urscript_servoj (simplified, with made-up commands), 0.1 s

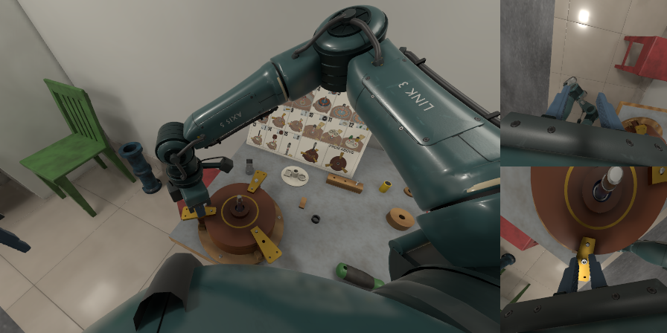R joints 106 7 -117 99 -77 63 163, 392 16 88, 0 0 -100, -98 -21 0, 18. L joints 132 80 -127 129 -82 89 -89, 331 328 182, 0 0 -100, 70 -71 1, 46. Torso joints 397. Base. Head -18 46. Camera 106 -25 506, 66 -22 -72, -32 -95 0
right: servoj([1.8485, 0.1271, -2.0506, 1.7340, -1.3393, 1.1025, 2.8444])
right: rq_move(212)
left: servoj([2.3110, 1.4010, -2.2197, 2.2504, -1.4307, 1.5585, -1.5516])
left: rq_move(147)
set_torso([0.397])
set_base([0.000, 0.000, 0.0000])
set_head([-0.3211, 0.7982])

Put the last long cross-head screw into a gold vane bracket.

right: servoj([1.8663, 0.1321, -2.0336, 1.7369, -1.3206, 1.1210, 2.8366])
